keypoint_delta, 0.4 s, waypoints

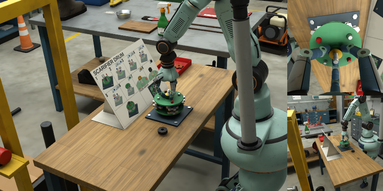R 58 871 1480, 0 100 1, -38 0 93, 28, tips 0 -21 146, 20 12 146, -19 12 146. Base. Camera 975, -3 50 86, 100 7 0

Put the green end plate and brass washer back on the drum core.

R500501500503500494497500507t500495500i504502500m496503500
